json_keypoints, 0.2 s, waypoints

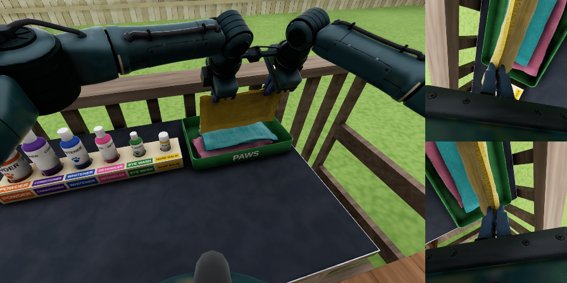R 652 -158 197, 49 12 -87, 84 22 50, 4. L 615 -8 196, 48 13 -87, -84 -22 -49, 4. Base. Head 0 42. Camera 113 0 482, 74 0 -67, 0 -100 0
{"right": {"points": [593.5, -172.1, 301.1, 641.6, -160.5, 191.1, 662.0, -155.0, 203.3]}, "left": {"points": [557.5, -23.5, 300.6, 604.4, -10.6, 190.2, 624.8, -5.2, 202.2]}, "base": [0.0, 0.0, 0.000], "head": [-0.001, 0.731]}

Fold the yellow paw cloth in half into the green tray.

{"right": {"points": [616.0, -165.8, 296.3, 669.9, -153.1, 189.2, 689.5, -148.0, 202.3]}, "left": {"points": [581.5, -16.3, 294.6, 633.7, -1.4, 186.9, 653.3, 3.8, 199.8]}, "base": [-0.1, 0.2, 0.000], "head": [-0.004, 0.733]}
